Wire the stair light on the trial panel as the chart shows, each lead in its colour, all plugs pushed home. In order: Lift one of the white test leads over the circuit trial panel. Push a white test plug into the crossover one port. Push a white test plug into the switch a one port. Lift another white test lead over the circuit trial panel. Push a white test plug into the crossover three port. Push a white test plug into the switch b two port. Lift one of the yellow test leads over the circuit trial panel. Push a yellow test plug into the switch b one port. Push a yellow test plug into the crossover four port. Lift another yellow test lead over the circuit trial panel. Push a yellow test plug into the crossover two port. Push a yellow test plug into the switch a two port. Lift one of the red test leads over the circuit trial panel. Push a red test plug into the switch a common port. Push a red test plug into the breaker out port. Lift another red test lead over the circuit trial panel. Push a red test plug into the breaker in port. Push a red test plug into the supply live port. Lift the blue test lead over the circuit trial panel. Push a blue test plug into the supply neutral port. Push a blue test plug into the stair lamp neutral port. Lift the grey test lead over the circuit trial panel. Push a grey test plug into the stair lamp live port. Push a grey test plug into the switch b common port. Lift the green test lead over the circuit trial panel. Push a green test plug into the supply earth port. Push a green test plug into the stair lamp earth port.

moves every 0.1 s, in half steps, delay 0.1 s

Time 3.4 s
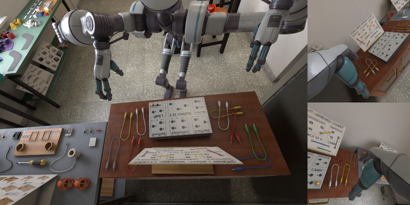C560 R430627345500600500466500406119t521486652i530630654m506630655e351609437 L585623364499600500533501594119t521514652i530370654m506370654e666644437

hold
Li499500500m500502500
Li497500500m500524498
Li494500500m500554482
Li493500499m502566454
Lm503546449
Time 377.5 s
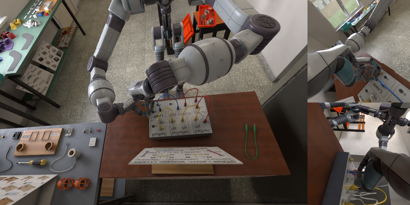C560 R469676335584548475538481591000t524542633i528567635m508556578e372667422 L464641330499600500595501469000t524450634i528435636m509444579e584605373

hold
hold
hold
R500502500
R498504498 L500500500
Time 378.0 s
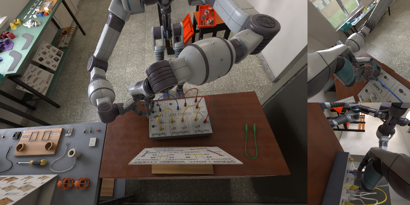C560 R469676335584548474538482591000t524542633i528567635m508556578e372667422 L464641330499600500595501469000t524450634i528435636m509444579e584605373

R498506498
R500508498
R500510500
R500510500
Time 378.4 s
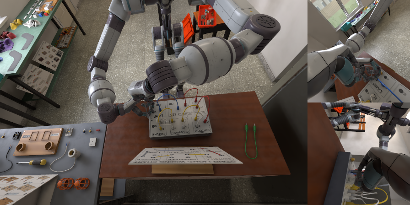C560 R469678334584548474538482591000t524542633i528567635m508556578e372668422 L464641330499600500595501469000t524450634i528435636m509444579e584605373

hold
hold
R500504500
hold
R500502500
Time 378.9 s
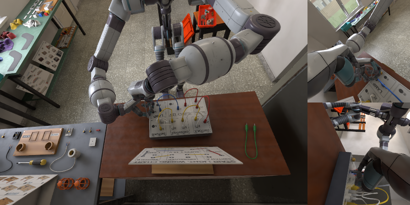C560 R469678334584548474538482591000t524542633i528567635m508556578e372668422 L464641330499600500595501469000t524450634i528435636m509444579e584605373

R500496500
R500490498
R500488498
R500492500
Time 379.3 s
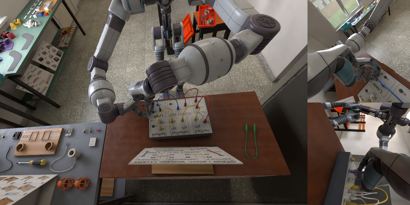C560 R469677334584548474538482591000t525542633i528567635m508556578e372668422 L464641330499600500595501469000t524450634i528435636m509444579e584605373

R502498502
R506502502
R506506502
R502508500
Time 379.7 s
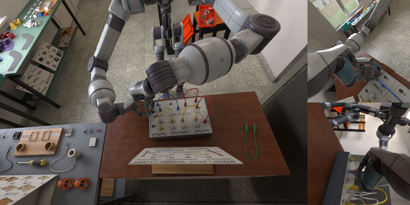C560 R470677334584548474538482591000t525542633i528567635m508556578e372668422 L464641330499600500595501469000t524450634i528435636m509444579e584605373

R500510500
R500510500
hold
hold
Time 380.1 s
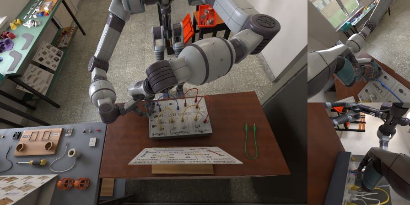C560 R470678334584548474538482591000t524542633i528567635m508556578e373668422 L464641330499600500595501469000t524450634i528435636m509444579e584605373

hold
R500498500
R500492500e492492498
R500488500
R498490500
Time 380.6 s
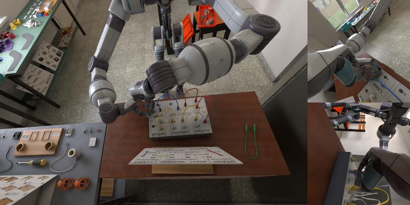C560 R470678334584548474538482591000t525542633i528567635m508556578e372668422 L464641330499600500595501469000t524450634i528435636m509444579e584605373

R496496500
R494500500
R492502500
R492502500
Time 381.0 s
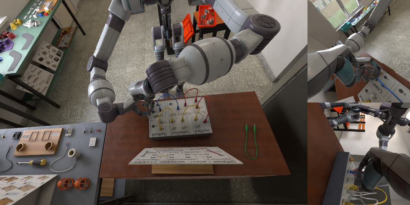C560 R469676334584548474538482591000t525542633i528567635m508556578e371667421 L464641330499600500595501469000t524450634i528435636m509444579e584605373

R496504500
R500508500
R500510498
R500510498
